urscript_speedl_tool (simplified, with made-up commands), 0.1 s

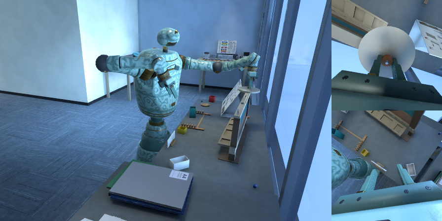R 47 362 1241, 42 88 22, 45 1 -89, 56. L 646 415 1665, 1 100 0, 20 0 98, 28. Base. Camera 744, 1 35 94, 100 -2 0

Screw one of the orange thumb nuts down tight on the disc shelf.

right: speedl(in_tool([0.000, 0.000, 0.000, 0.00, 0.00, 0.00]), a=5)
right: rq_move(125)
left: speedl(in_tool([-0.004, 0.009, 0.001, 0.05, 0.08, 1.98]), a=5)
left: rq_move(213)
set_base([0.000, 0.000, 0.00])
